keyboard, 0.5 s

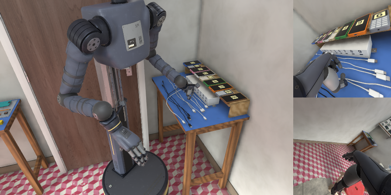R -88 621 548, 0 100 0, 88 0 -48, 96, tips 15 -12 123, 21 106 124, 4 106 125, -13 107 122, -28 104 102. L 274 772 1175, 14 99 5, -51 11 -85, 7, tips 17 -31 107, 18 -63 108, 6 -43 74, -10 -40 66, -21 -39 60. Base. Camera 830, -3 54 84, 100 5 0

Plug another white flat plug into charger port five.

L> a1 f1 s29 i1 e21 j3
